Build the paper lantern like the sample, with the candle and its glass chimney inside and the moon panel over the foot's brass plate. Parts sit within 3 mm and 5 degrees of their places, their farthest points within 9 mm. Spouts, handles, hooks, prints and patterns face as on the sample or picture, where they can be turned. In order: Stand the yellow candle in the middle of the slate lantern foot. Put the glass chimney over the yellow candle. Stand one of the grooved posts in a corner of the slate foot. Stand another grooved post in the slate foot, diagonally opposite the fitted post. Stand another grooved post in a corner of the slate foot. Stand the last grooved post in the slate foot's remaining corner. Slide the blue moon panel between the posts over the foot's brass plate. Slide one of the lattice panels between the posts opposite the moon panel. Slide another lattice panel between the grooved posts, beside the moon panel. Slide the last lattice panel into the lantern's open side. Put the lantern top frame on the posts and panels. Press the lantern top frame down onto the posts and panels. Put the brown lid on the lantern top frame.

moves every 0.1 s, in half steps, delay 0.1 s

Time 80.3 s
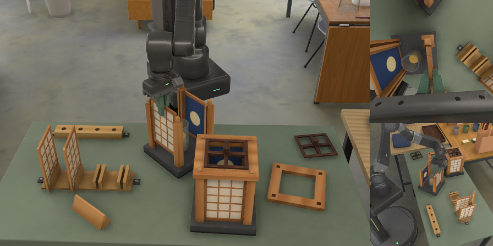C537 R481704539500600500425500434006e502589610

R501520502
R501510502
hold
R503502501
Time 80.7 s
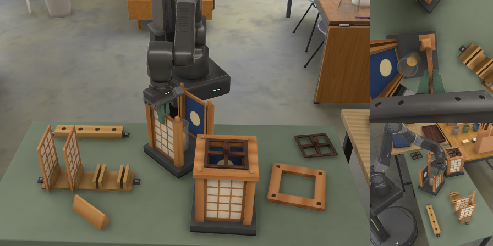C537 R481710539500600500425500434006e502591607

hold
hold
R501502502500500500526
hold
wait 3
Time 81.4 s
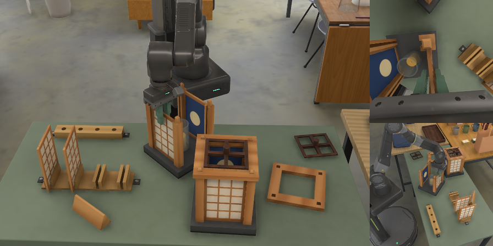C537 R481710539500600500425500434027e502591607

hold
hold
hold
R501470502
R497440503500504500500
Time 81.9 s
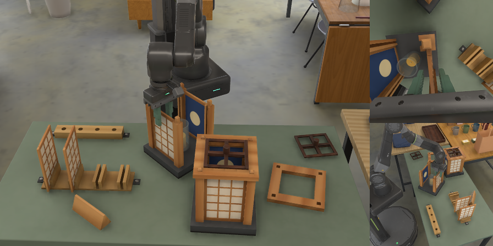C537 R481710539500600500425500434032e502591607

R481422511500512500500
R460420518500522500500
R435434521500528500500
R415458517500528500500
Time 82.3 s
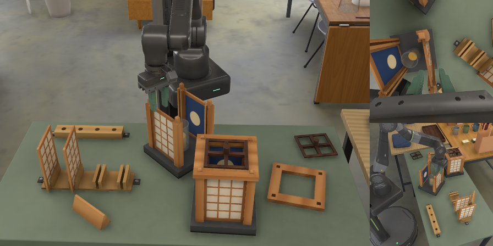C537 R477695541500600500419500441032e501587616

R404486504500528500500
R401506490500528500500
R403516477502526499500
R407520465500526500500
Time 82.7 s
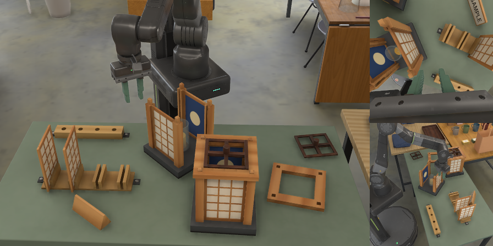C537 R456691542500600499408500460032e493588615

R410522455501526502500
R413520452501526502500
R416520449499526503500
R418520448498526501500
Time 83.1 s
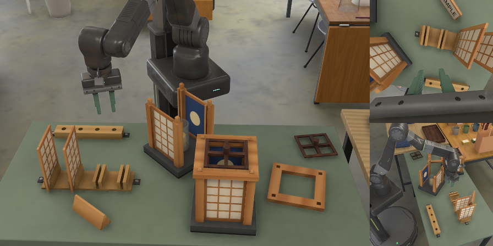C537 R436696532501600501402501479032e482597601

R417520451500526500500
R419520456500524500500
R434518470499520503500
R452514483499514503500
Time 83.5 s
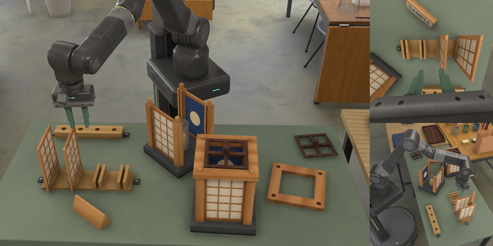C537 R418700520501600501400501498032e471610589

R476506493
R494500500498502501500
hold
hold
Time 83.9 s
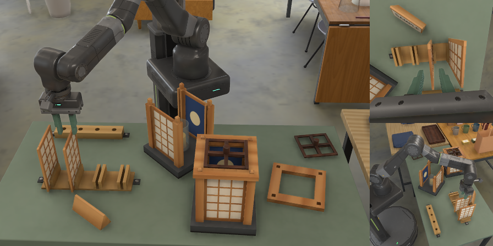C537 R411703518500600500400500505032e467614586

R500522500500500500500
R499546498
R502554499
R503546501500500500468
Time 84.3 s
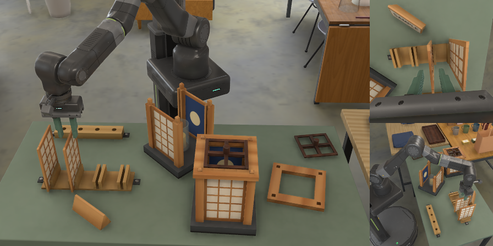C537 R411708517500600500400500505032e466616585

R501528502
R501512502
R501502504
hold
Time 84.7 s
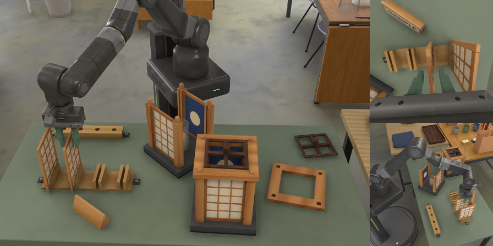C537 R411715517500600500400500505026e465619583

hold
hold
hold
hold
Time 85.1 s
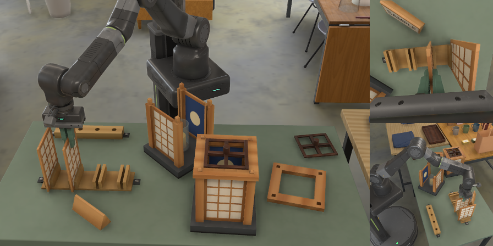C537 R411715517499600500400499505005e465618583

R503476501499500498504
R503452503499502498500
R511436507499506498500
R522430514501512497500
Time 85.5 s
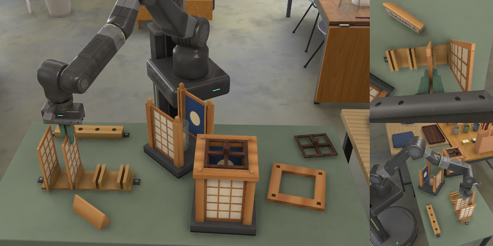C537 R411710517499600500400499506005e466616584

R541426526501518497500
R558426539500522500500
R569426546500522500500
R571426545500522500500
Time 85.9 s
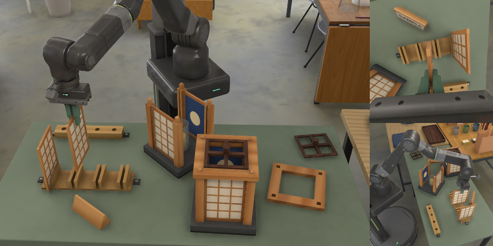C537 R419695522500600500402500518005e473606592

R569426546499522498500
R571426545499522498500
R571426545500522500500
R571428545502522499500
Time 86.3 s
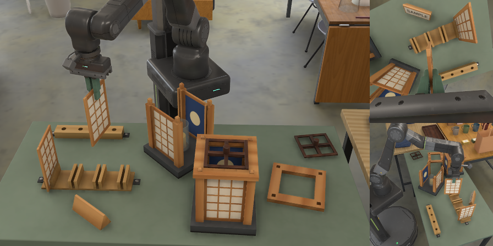C537 R434679532500600499406500534005e484594607

R571428545502522499500
R571428545500524500500
R574432546500524500500
R577442549501522497500
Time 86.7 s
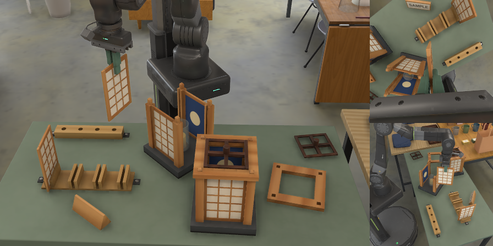C537 R450663541499600500414500550005e493585622

R584464553501522497500
R589486555500522500500
R592496557500522500500
R587502554499522498500
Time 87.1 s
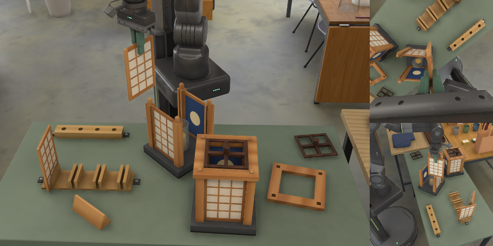C537 R468655553500600500424500564005e501581638

R566514543499518498500
R541524526502514499500
R520518510502508499500
R507506502
